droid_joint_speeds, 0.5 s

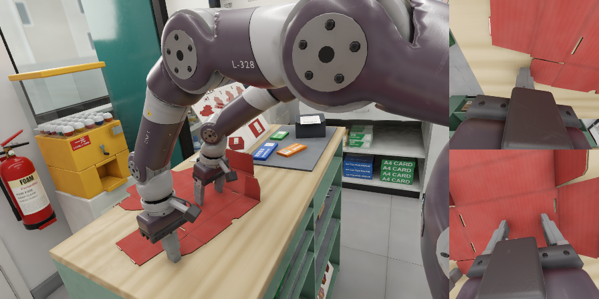R joints -19 84 2 35 -10 42 27, 668 -3 19, 31 -1 -95, -2 -100 0, 70. L joints 3 65 8 67 -1 40 -4, 562 213 12, -1 1 -100, -3 -100 0, 0. Torso joints 784. Base. Camera 117 446 432, 66 -65 -37, -73 -67 -14

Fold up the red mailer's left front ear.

[0.00, -0.01, 0.00, 0.01, 0.00, 0.00, 0.00, 0.26, -0.02, -0.05, 0.00, 0.04, 0.00, 0.01, 0.02, 1.00, 0.000, 0.000, 0.000, 0.000]
